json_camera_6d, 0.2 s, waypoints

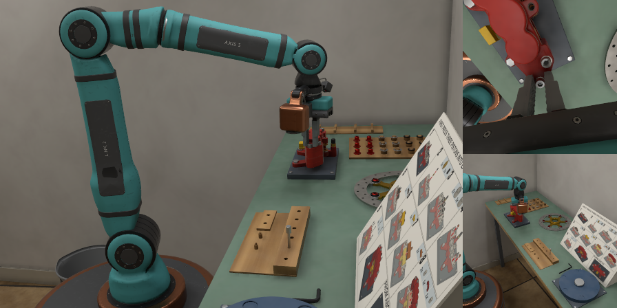R 212 -33 1296, 8 94 32, 88 9 -47, 15. Camera 505, -9 -94 -32
{"arm": {"position": [0.212, -0.033, 1.296], "rotation": [0.475, -0.323, 0.819, 0.876, 0.087, -0.474], "gripper": 0.015}}

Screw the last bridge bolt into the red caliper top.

{"arm": {"position": [0.210, -0.031, 1.291], "rotation": [0.474, -0.322, 0.820, 0.877, 0.087, -0.473], "gripper": 0.014}}
